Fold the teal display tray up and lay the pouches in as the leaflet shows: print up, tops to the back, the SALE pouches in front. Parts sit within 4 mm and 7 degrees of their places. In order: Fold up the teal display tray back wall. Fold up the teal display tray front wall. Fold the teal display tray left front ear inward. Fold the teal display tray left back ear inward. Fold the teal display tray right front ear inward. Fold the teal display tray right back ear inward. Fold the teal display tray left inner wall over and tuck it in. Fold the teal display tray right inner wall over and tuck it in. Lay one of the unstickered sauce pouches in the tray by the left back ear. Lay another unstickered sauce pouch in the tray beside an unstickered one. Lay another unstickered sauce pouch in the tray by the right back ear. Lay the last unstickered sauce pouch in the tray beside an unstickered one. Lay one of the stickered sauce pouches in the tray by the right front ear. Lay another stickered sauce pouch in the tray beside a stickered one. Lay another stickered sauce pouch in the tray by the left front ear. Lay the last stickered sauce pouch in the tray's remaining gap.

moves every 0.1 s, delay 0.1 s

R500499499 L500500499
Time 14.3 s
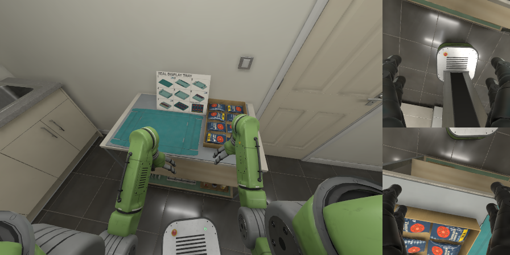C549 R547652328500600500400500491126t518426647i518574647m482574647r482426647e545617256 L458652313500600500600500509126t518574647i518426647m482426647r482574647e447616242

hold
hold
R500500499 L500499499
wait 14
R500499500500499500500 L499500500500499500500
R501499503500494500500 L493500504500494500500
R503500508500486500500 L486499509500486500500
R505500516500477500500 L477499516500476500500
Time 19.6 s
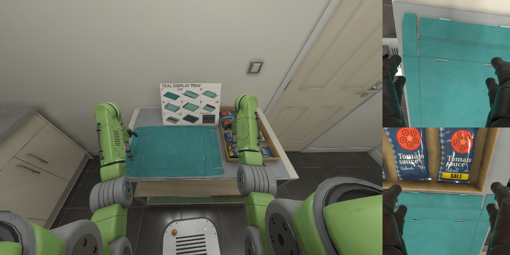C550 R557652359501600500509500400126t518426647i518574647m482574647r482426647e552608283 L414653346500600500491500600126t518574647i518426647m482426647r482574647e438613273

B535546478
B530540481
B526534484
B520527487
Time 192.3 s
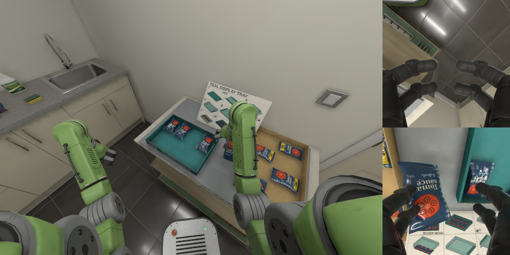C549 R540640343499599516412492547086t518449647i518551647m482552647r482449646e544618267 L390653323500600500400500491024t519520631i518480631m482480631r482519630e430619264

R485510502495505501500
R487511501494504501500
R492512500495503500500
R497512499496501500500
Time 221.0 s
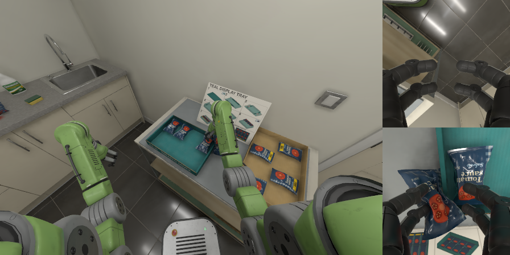C549 R533662363502600499421502561049t519468646i518532647m482533647r482466647e540621289 L390655323500600500400500491024t519520631i518480631m482480631r482519630e430621264

Rr500510499
hold
hold
hold
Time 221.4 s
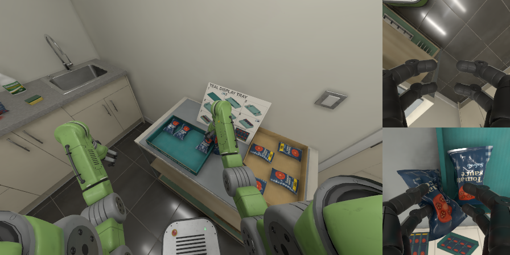C549 R533662363502600500421502561049t519468646i518532647m482533647r482470646e540621289 L390655324500600500400500491024t519520631i518480631m482480631r482519630e430621264

Rr500506500
Rr500505500
Rr500504500
Rr500504500
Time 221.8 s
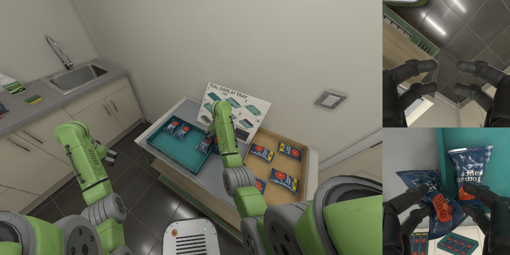C549 R533662363502600500421502561049t519468646i518532647m482533647r482470646e540621289 L390655323500600500400500491024t519520631i518480631m482480631r482519630e430621264

Rr500504500
R503502497500499501500r500503500
R506502494500498501500
R510503491501497502500r500503500
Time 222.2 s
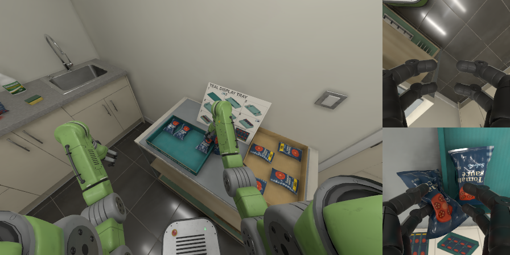C549 R534662362502600500420501560049t519468646i518532647m482533647r482469647e541621289 L390655323500600500400500491024t519520631i518480631m482480631r482519630e430621264

R514504488501496502500r500503500
R518505487500497501500
R519506487500498501500r500503500
R519508488r500502500
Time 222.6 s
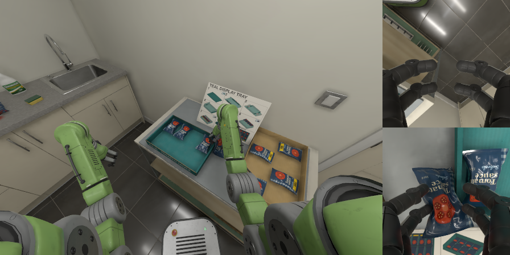C549 R540664358500600501418500557049t519468646i518532647m482533647r482469647e543623284 L390655323500600500400500491024t519520631i518480631m482480631r482519630e430621264

R519510488
R517510488
R516510489r500501499
R512508492r500498500
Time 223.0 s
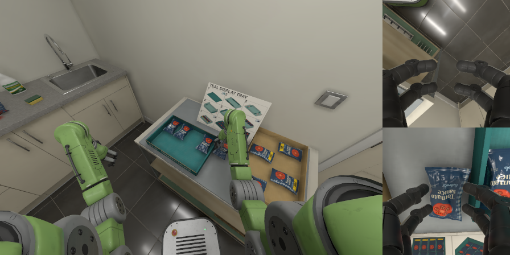C549 R547668353499600501417499556049t519468646i518532647m482533647r482470647e546626279 L390655323500600500400500491024t519520631i518480631m482480631r482519630e430621264

R508506494
R504503496
hold
Rr500499500
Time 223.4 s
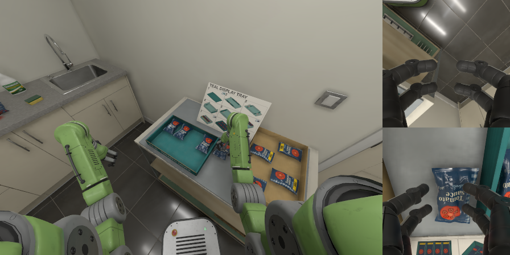C549 R550670351499600501417499556049t519468646i518532647m482533647r482468647e547628277 L390655323500600500400500491024t519520631i518480631m482480631r482519630e430621264

hold
R501499500
R502500502498500497500
R503501505495501493500
R503501511492502489500
R504502514490503485500
